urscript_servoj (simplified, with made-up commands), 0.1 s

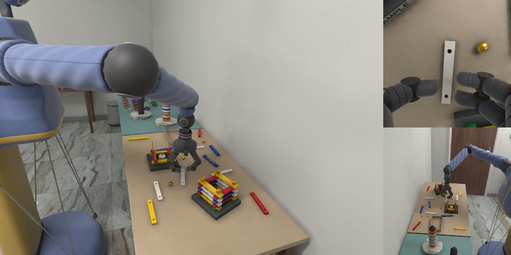R joints 100 54 -119 109 -68 -2 -16, 687 -376 46, 0 1 -100, -94 35 0, 23, tips 0 -24 158, 15 22 160, -15 22 160. Torso joints 682. Base. Camera 355 -1170 644, 38 84 -40, 92 -39 5
servoj([1.7432, 0.9467, -2.0841, 1.9090, -1.1808, -0.0285, -0.2795])
rq_move(216)
set_thumb([0.000, -0.024, 0.158])
set_index([0.015, 0.022, 0.160])
set_middle([-0.015, 0.022, 0.160])
set_torso([0.682])
set_base([0.000, 0.000, 0.0000])

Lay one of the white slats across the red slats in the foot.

servoj([1.7368, 0.9453, -2.0851, 1.9078, -1.1756, -0.0358, -0.2802])
set_thumb([0.000, -0.023, 0.158])
set_index([0.015, 0.021, 0.160])
set_base([0.000, 0.000, 0.0002])
